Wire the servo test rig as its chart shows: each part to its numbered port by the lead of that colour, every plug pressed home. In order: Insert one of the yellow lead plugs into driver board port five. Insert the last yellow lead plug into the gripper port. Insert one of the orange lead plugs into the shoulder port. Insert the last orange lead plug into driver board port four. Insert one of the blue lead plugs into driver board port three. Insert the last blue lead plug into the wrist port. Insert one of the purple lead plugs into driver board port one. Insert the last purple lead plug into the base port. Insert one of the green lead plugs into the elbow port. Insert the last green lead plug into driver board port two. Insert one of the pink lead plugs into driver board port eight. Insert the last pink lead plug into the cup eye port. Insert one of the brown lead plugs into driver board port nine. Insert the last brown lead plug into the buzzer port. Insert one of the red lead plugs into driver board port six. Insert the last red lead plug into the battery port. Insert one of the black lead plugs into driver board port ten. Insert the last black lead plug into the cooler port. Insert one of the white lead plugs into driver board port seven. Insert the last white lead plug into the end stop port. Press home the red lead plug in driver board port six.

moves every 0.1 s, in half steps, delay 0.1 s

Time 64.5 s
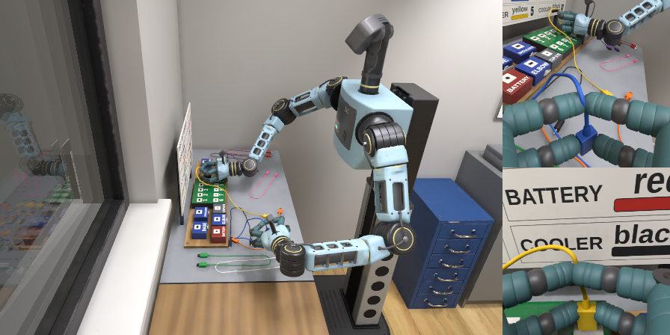C529 R452694586401510492493504600000t519487607i519498606m481513608r481488609e544642638 L519679481471522593590472534000t519505609i519493609m481488607r481513608e608664452

hold
hold
hold
R502512501i500487487
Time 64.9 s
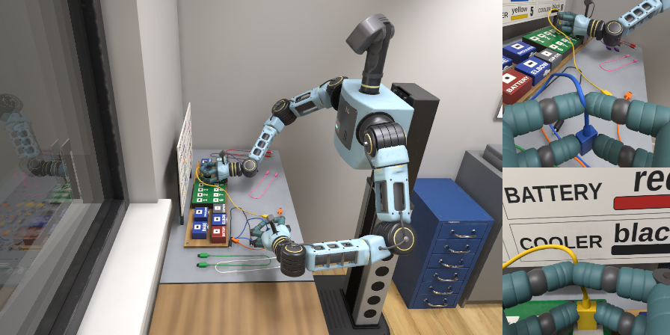C529 R452694586401510493493504600000t519487607i519498606m481513608r481488609e544642638 L520679481471522593590472534000t519505609i519493609m481488607r481513608e608664452

R502506501t500507495i500494492m500485488r500515487
R502504501t500500499i500508500m500496496r500504496
R504500500t500495502i500518503m500504500r500496500
R515494501t500494503i500520503m500505500r500494500
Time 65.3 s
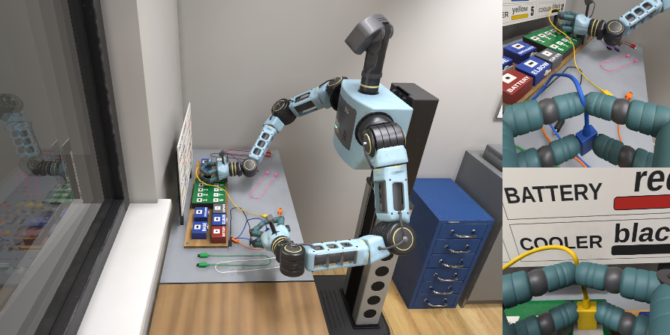C529 R452694586401511492493504600000t519488606i519501606m481514608r481487609e544642638 L519680481471522593590472534000t519505609i519493609m481488607r481513608e608664451

R530488501i500514503m500505501e505492518
R554480504e512488530
R573476505m500501501r500499500e519486538
R590474506e527488544
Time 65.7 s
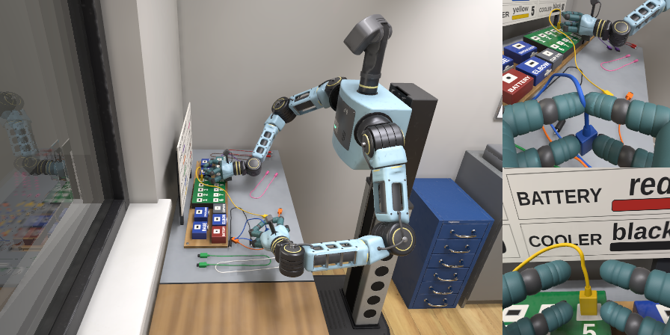C529 R458692586401511492493504600020t519482609i519517609m481519609r481482609e545641642 L519679481471523593590472534000t519505609i519493609m481488607r481513608e608664451

R598472505m500499500e531490546
R595468506e530488543
R584464505
R577462506
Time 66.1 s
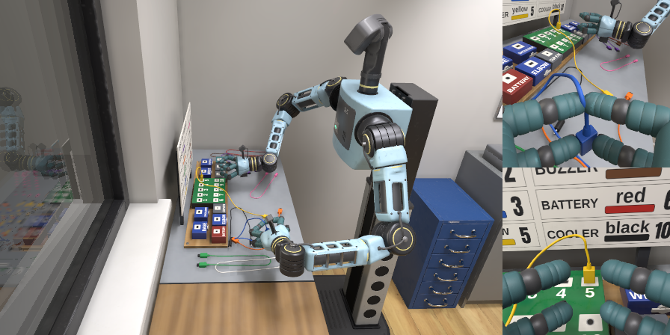C529 R475687587401511492493504600020t519482609i519518609m481518609r481482609e550638650 L519679481471522593590472534000t519505609i519493609m481488607r481513608e608664451

R571464505
R560470505
R545478504
R526486501
